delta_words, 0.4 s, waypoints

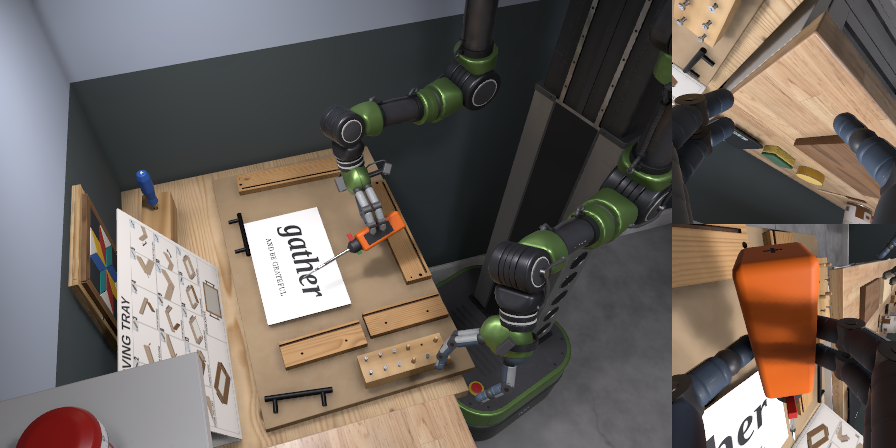R 61 962 786, 34 57 -75, 12 -81 -57, 35, tips 0 -27 145, 12 25 145, -12 26 146. L 201 946 428, -57 79 -24, 72 33 -61, 73, tips 0 46 145, 12 -44 146, -12 -45 147. Base. Camera 1951, -2 77 64, 100 3 0

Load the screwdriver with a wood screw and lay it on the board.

R left 25 down 42 away 53 tipaway 9 ccw 19 tipleft 19 close 15t500536484i500469487m500469487 Lt500500500i500500500m500500500 B500500500
